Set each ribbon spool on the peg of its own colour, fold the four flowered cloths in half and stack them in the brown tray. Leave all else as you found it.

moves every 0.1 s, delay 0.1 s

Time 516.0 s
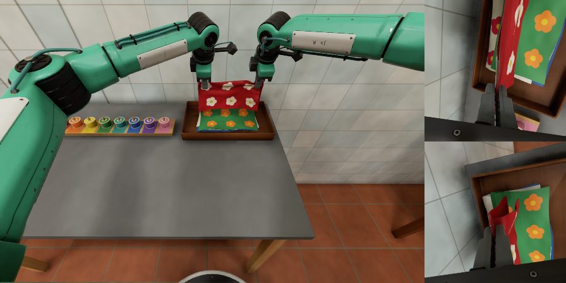C547 R542586407500595532500532405003e604525319 L494585407500595532499532405003e420545333 E500546

R500492476492501500500 L498493476492500500500
R500496474491501500500 L498496474492499501500
R501499473491500500500e503496497 L497498473491499501500
R501500473492500500500 L497499474491500500500
R500501475492500499500 L498501476492500500500
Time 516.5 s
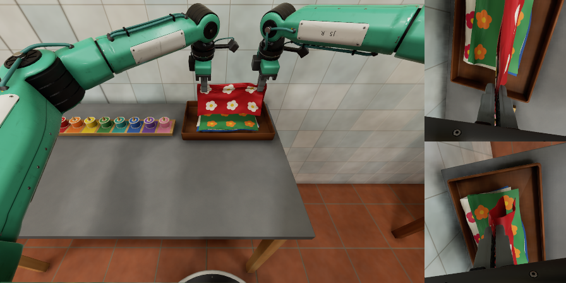C547 R542584394499598518500518402003e606523317 L494584394500598518499518402003e418544332 E500546

R500502478492500499500 L498503479493500500500
R500502483493500500500 L498503484494499500500
R500502487495501500500 L498502488495499500500
R501501492 L498501492497500501500
hold
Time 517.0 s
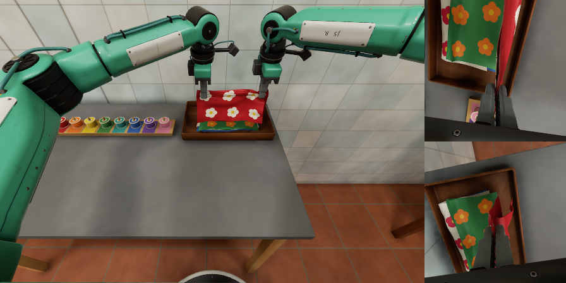C547 R542586387500600509499509400003e608523316 L494585387500600509500509400003e416546332 E500546

L498500498499500500500
hold
R500500498
hold
hold
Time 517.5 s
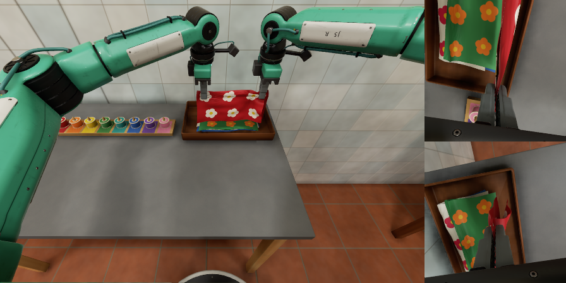C547 R542586387500600509499509400003e608523316 L494585387500600508500508400003e417546332 E500546

hold
hold
hold
hold
hold
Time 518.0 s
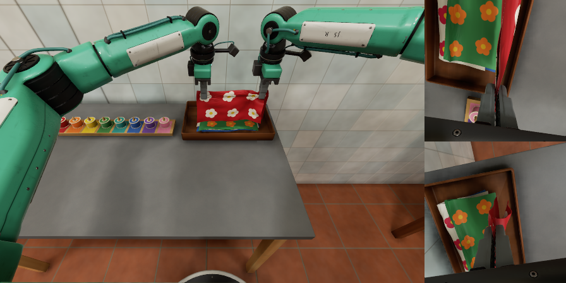C547 R541586387500600509499509400003e608523316 L494585387500600508500508400003e417546332 E500546

hold
hold
hold
hold
hold
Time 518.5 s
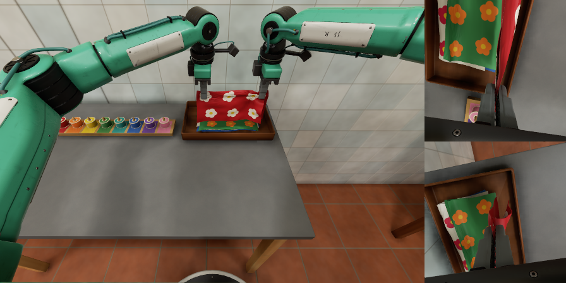C547 R541586387500600509499509400003e608523316 L494585387500600508500508400003e417546332 E500546

hold
hold
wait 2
R500505497499500499500 L498505497
R500511495498500499500 L497511496
R500515494 L497515496
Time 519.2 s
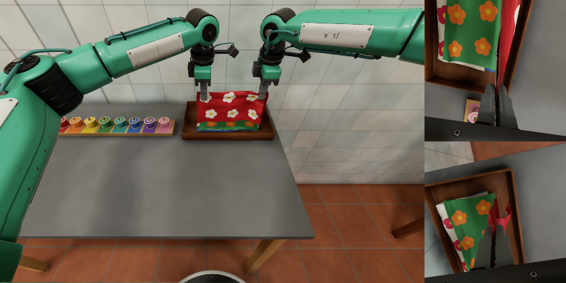C547 R541588387500600508499508400003e608524317 L494588387500600508500508400003e416547332 E500546

R500516495 L497517496e497507500
R501516497 L498516497
R501514499 L498514500
R501511503 L498511504499500500500
R501509507 L498509508
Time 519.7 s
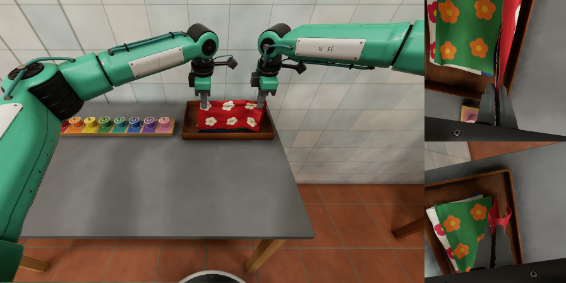C547 R541596387500600507499507400003e608528318 L494595387500600507500507400003e415551333 E500546

R501507511 L498507512500500500500
R501507514 L498507514
R500507516 L497508516
R501508517 L497509517
R501509518 L498510518
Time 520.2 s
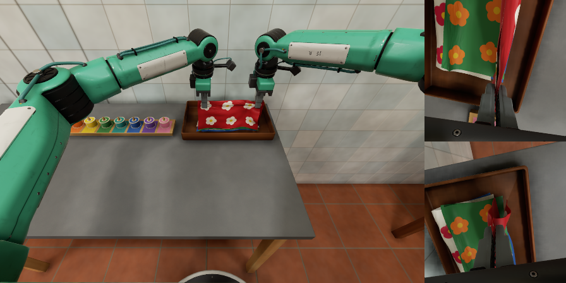C547 R541601396500600507499507400003e603532322 L494600396501600507499507400003e420553334 E500546

R501510518 L498511519
R501512518e483510510 L498512519
R501512517 L497512517
R501507510 L497508510
hold
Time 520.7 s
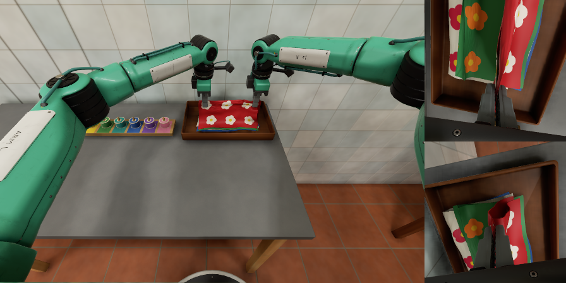C547 R541607404500600507499507400003e597536325 L494606404501600507499507400003e427557334 E500546

R501498499
hold
R501499499500500499500
L498500500
R502501503 L498501503500500501500
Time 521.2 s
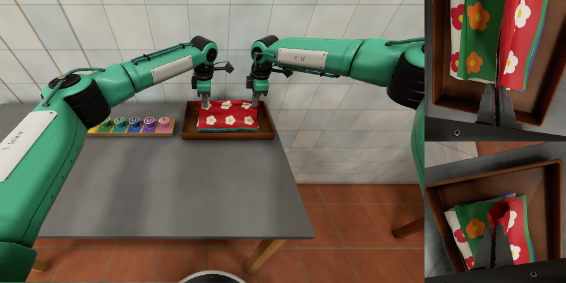C547 R541607405500600507500507400003e597536326 L494606405501600508499508400003e427557335 E500546

R503502508501500499500 L498503507
R502505511 L498506511
R502508513 L497509514501500501500
R501511514501500500500 L497511514
R502510514 L497511514
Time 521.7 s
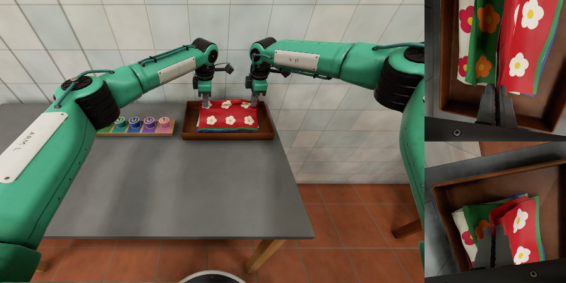C547 R542610411500600508500508400003e592540328 L494610411500600508499508400003e433559335 E500546

R502510513501500499500 L497511513
R502509511 L496510511501499500500
R501509509501500499500 L496509509
R501507507 L496507507501500501500
R502503503 L497504504501500501500
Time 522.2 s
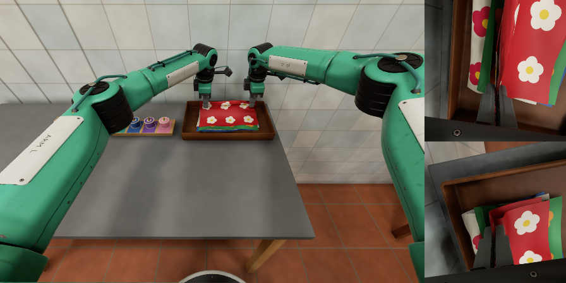C547 R542616417500600510500510400003e587545331 L494615417500600509499509400003e440561335 E500546

hold
hold
hold
R501499499500500499537 L496500499500500500537
hold
R500499498500500500500
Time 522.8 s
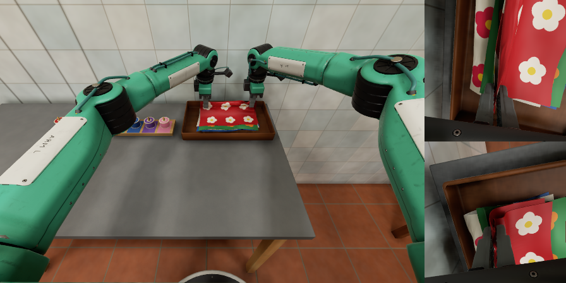C547 R542616418501599510500510401027e586546331 L493616418500599510499510401027e440562335 E500546

R499499498
R499498498 L500498498
R499493499 L500493499
R500487500 L499487500
R499479500e495499501 L499479500e509488500
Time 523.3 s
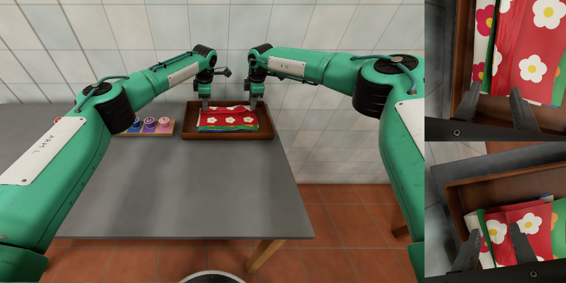C547 R542615418501600510500510400040e586545330 L494614418500600510499510400040e440561335 E500546

R499474499e494491500 L499474499
R500469496 L499469495
R499469493 L499470492
R499481494 L499481494
R500493497 L500492497
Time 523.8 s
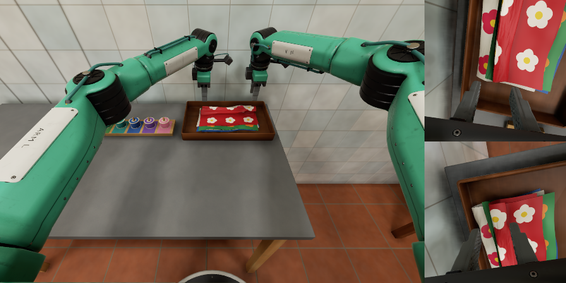C547 R542601417501599510500510401040e588538329 L493600417500599510499510401040e439553335 E500546

hold
hold
R499502494500501500460 L500502494501500500460
R498505489501501500500 L500506489
R499510485 L500511485501499500500
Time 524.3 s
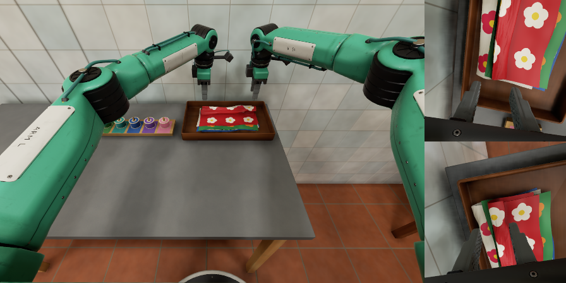C547 R542602415501599510499510401006e589538328 L494602415500599511499511401013e436554335 E500546

R498515482501500501500 L500515482501500500500
R499519483502500501500 L500518483502500500500
R499521485 L500520485502500500500
R499521488502500500500 L500521488502500500500
R499522490 L499523490e493510499
